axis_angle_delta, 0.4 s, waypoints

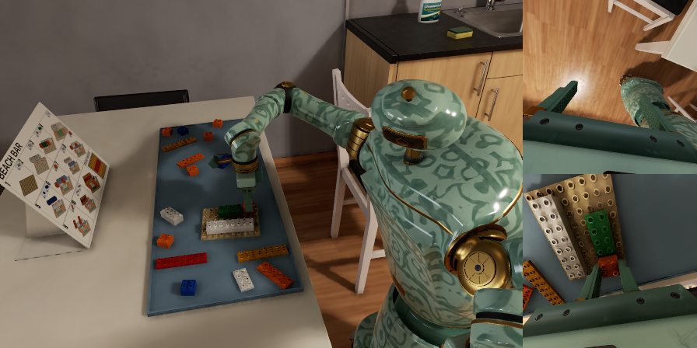R 483 -298 49, -1 0 -100, -20 -98 0, 30. L 352 433 194, 0 0 -100, 0 -100 0, 110. Base. Camera 657 637 792, -19 -81 -56, -97 26 -5

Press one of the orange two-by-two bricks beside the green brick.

right position: 0.5 -0.1 -0.7; gripper: 0.0
left position: 0.0 0.0 0.0
base: 0.0 0.0 0.0
